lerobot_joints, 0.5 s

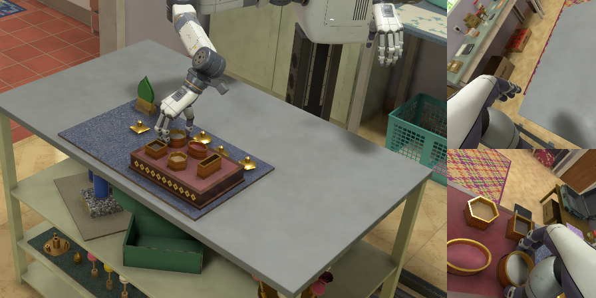R joints 66 78 -73 89 48 -76 84, 527 -606 80, 0 0 -100, 40 -92 0, 50, tips 15 13 125, 24 78 126, 6 77 126, -10 43 56, -22 42 51. L joints 119 17 -93 115 -99 88 -82, 450 -29 290, 0 0 -100, -100 0 0, 96, tips 15 12 123, 21 -106 124, 4 -106 125, -13 -107 122, -28 -104 102. Torso joints 646. Base. Camera 2106 -820 1087, -82 18 -55, 17 98 7
{"right_j1.pos": 66.0, "right_j2.pos": 77.8, "right_j3.pos": -73.3, "right_j4.pos": 88.5, "right_j5.pos": 48.0, "right_j6.pos": -76.3, "right_j7.pos": 83.7, "right_grip.pos": 52, "right_thumb_x.pos": 15.0, "right_thumb_y.pos": 12.8, "right_thumb_z.pos": 124.5, "right_index_x.pos": 24.3, "right_index_y.pos": 77.8, "right_index_z.pos": 125.8, "right_middle_x.pos": 6.1, "right_middle_y.pos": 77.4, "right_middle_z.pos": 125.7, "right_ring_x.pos": -10.4, "right_ring_y.pos": 43.3, "right_ring_z.pos": 55.6, "right_little_x.pos": -22.1, "right_little_y.pos": 41.8, "right_little_z.pos": 50.8, "left_j1.pos": 119.5, "left_j2.pos": 16.9, "left_j3.pos": -92.8, "left_j4.pos": 114.6, "left_j5.pos": -98.6, "left_j6.pos": 88.4, "left_j7.pos": -82.0, "left_grip.pos": 100, "left_thumb_x.pos": 15.0, "left_thumb_y.pos": 12.0, "left_thumb_z.pos": 123.1, "left_index_x.pos": 21.1, "left_index_y.pos": -105.6, "left_index_z.pos": 124.2, "left_middle_x.pos": 3.9, "left_middle_y.pos": -106.2, "left_middle_z.pos": 125.3, "left_ring_x.pos": -12.6, "left_ring_y.pos": -106.9, "left_ring_z.pos": 121.5, "left_little_x.pos": -28.2, "left_little_y.pos": -104.4, "left_little_z.pos": 102.2, "t1.pos": 646.3, "forward.pos": 0.0, "left.pos": 0.0, "turn_left.pos": 0.0}

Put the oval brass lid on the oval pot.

{"right_j1.pos": 67.6, "right_j2.pos": 78.3, "right_j3.pos": -71.9, "right_j4.pos": 89.1, "right_j5.pos": 48.8, "right_j6.pos": -78.7, "right_j7.pos": 81.9, "right_grip.pos": 63, "right_thumb_x.pos": 14.9, "right_thumb_y.pos": 8.6, "right_thumb_z.pos": 124.0, "right_index_x.pos": 24.2, "right_index_y.pos": 85.5, "right_index_z.pos": 125.8, "right_middle_x.pos": 6.1, "right_middle_y.pos": 85.6, "right_middle_z.pos": 125.6, "right_ring_x.pos": -10.4, "right_ring_y.pos": 40.8, "right_ring_z.pos": 62.9, "right_little_x.pos": -21.4, "right_little_y.pos": 39.8, "right_little_z.pos": 57.0, "left_j1.pos": 119.5, "left_j2.pos": 16.9, "left_j3.pos": -92.8, "left_j4.pos": 114.6, "left_j5.pos": -98.6, "left_j6.pos": 88.4, "left_j7.pos": -82.0, "left_grip.pos": 100, "left_thumb_x.pos": 15.0, "left_thumb_y.pos": 12.0, "left_thumb_z.pos": 123.1, "left_index_x.pos": 21.1, "left_index_y.pos": -105.6, "left_index_z.pos": 124.2, "left_middle_x.pos": 3.9, "left_middle_y.pos": -106.2, "left_middle_z.pos": 125.3, "left_ring_x.pos": -12.6, "left_ring_y.pos": -106.9, "left_ring_z.pos": 121.5, "left_little_x.pos": -28.2, "left_little_y.pos": -104.4, "left_little_z.pos": 102.2, "t1.pos": 646.4, "forward.pos": 0.0, "left.pos": 0.0, "turn_left.pos": 0.0}
